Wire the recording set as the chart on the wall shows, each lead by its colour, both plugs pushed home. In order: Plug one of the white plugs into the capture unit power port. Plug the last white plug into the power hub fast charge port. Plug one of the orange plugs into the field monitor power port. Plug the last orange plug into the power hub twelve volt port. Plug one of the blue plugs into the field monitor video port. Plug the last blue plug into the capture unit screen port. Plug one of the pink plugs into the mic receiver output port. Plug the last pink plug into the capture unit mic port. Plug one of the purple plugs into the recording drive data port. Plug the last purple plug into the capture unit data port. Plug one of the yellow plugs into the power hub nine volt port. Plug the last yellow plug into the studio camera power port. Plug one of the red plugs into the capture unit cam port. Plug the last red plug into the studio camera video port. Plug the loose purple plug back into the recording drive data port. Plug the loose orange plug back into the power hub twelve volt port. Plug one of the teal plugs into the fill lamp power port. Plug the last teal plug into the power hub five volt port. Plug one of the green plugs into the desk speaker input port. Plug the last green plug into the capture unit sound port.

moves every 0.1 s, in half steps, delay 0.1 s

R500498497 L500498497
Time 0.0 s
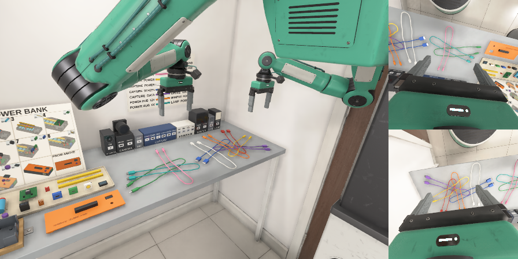C522 R579571491500600500421500438110e664539459 L488564443500600500421500439110e451521358

B503502501
B510509503
B518517507
B527525510
B535532513
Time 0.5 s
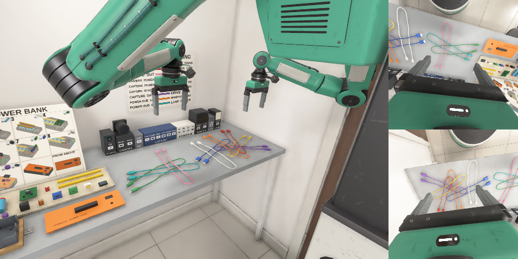C522 R570571492499600500422500437110e657539461 L481564443500600500422500438110e445521358

B541538515
L499500498 B543541516
B545543517
B545542517
B543540516
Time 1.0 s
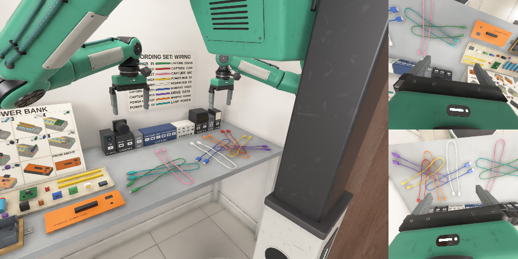C522 R530571496500600500426500433110e621539469 L443564441500600500425500433110e416521354

B539536514
B533530512
B525523509
B516515506
B507507503
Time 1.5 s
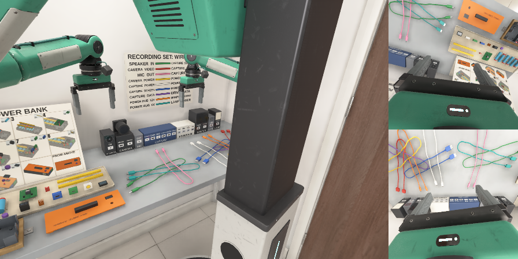C522 R499571496500600500429500429110e590539475 L415565438501600500428501430110e390521349

hold
hold
hold
hold
hold
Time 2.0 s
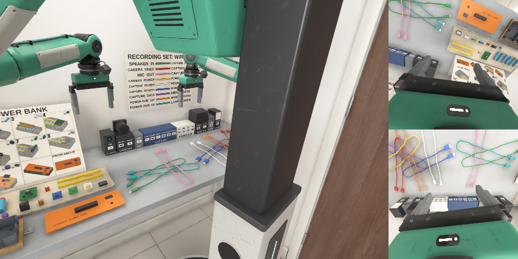C522 R499571496500600500429500429110e587539475 L415564438500600500429500430110e388521349

hold
hold
hold
hold
hold
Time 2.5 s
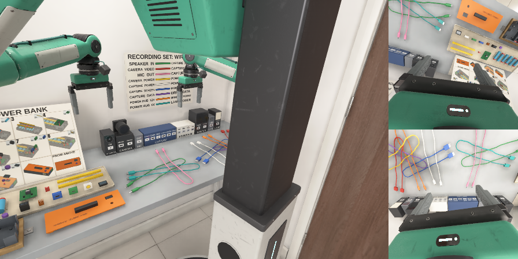C522 R499571496500600500429500429110e587539475 L415564438500600500429500430110e388521349

R499508498e496510501 L499508498e500508503
R500522497e496526501 L502524499e500524503
R500538497e498538501 L503538497e501538502
R502546499e500542500 L502546499e503544500
R502548499e499542498 L500548497e503544500
